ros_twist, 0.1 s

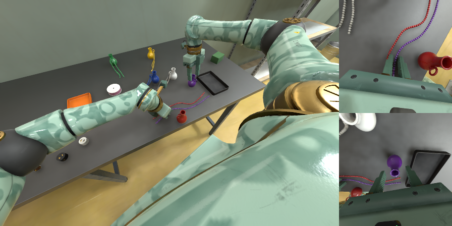R 473 -469 70, -20 -1 -98, 10 -100 -1, 54. L 412 -232 15, 7 -48 -88, -99 -15 0, 15. Camera 159 -45 472, 43 -35 -83, -63 -78 0

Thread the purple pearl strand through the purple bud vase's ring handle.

right_twist: {linear: {x: 0.001, y: -0.005, z: -0.005}, angular: {x: 0.00, y: 0.00, z: 0.00}}
right_gripper: {position: 0.054}
left_twist: {linear: {x: 0.000, y: 0.000, z: 0.000}, angular: {x: 0.00, y: 0.00, z: 0.00}}
left_gripper: {position: 0.015}
